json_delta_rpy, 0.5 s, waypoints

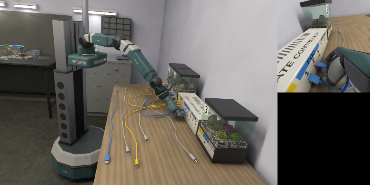R 829 -265 19, 61 36 -70, 32 -93 -20, 0, tips 13 37 104, 18 60 108, 6 45 63. Base. Camera 835 -1239 491, -25 90 -35, 95 29 8

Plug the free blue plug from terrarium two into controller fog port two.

{"arm": {"position": {"x": 3.3, "y": 3.6, "z": 4.3}, "rotation": {"roll": -0.9, "pitch": -0.1, "yaw": 0.1}, "thumb": {"thumb_x": 7.2, "thumb_y": 21.3, "thumb_z": -13.6}, "index": {"index_x": 5.4, "index_y": -23.2, "index_z": -15.6}, "middle": {"middle_x": 0.0, "middle_y": 0.0, "middle_z": -0.1}}, "base": {"forward": 0.2, "left": 0.0, "turn_left": 0.1}}
